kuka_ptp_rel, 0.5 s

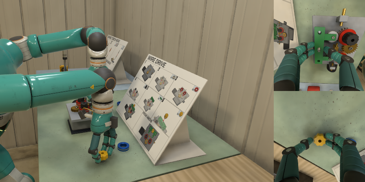R joints 110 56 -77 83 95 -88 -24, 581 -169 26, -1 -1 -100, 26 96 -1, 33, tips 0 -26 145, 12 24 146, -12 24 147. L joints 120 53 -77 99 -79 91 -79, 503 76 97, 2 1 -100, -88 -48 -2, 23, tips 0 20 145, 12 -20 147, -12 -20 147. Torso joints 390. Base. Camera 740 -747 444, -10 94 -33, 99 12 4

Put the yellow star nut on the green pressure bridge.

R: PTP_REL {A1 -0.07, A2 -0.05, A3 -0.02, A4 -0.12, A5 -0.01, A6 0.04, A7 -0.09}
R: GRIP(12.5)
R: SET_thumb({thumb_x 0.0, thumb_y 1.4, thumb_z 0.2})
R: SET_index({index_x 0.0, index_y -1.4, index_z 0.2})
R: SET_middle({middle_x 0.0, middle_y -2.5, middle_z -0.7})
L: PTP_REL {A1 2.17, A2 12.19, A3 2.79, A4 11.49, A5 6.30, A6 3.12, A7 0.84}
L: GRIP(34.4)
L: SET_thumb({thumb_x 0.0, thumb_y 4.4, thumb_z 0.2})
L: SET_index({index_x 0.0, index_y -3.6, index_z 0.2})
L: SET_middle({middle_x 0.0, middle_y -4.7, middle_z 0.2})
